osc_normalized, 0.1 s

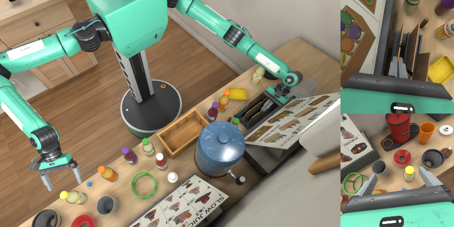R 520 -668 246, 64 -28 -71, -42 -90 -3, 110. L 772 320 98, -2 -46 -89, -100 3 0, 2. Camera 910 -379 1055, -41 26 -88, 61 79 -5

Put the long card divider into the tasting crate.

[0.000, 0.000, 0.000, 0.000, 0.000, 0.000, -1.00, 0.000, -0.001, 0.074, 0.000, 0.000, 0.000, 1.00]
